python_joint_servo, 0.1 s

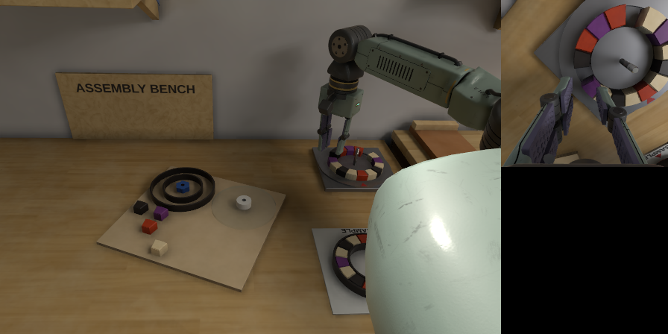R joints 37 112 -93 73 111 -94 77, 826 12 71, 1 0 -100, -65 -76 0, 29. Torso joints 610. Base. Camera 44 261 543, 82 -5 -57, -4 -100 3
arm.servo_j([0.640, 1.950, -1.622, 1.267, 1.942, -1.633, 1.341])
arm.gripper.move(0.029)
torso.move(0.610)
base.move(0.000, 0.000, 0.000)

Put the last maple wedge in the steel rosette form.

arm.servo_j([0.644, 1.934, -1.567, 1.369, 1.931, -1.646, 1.036])
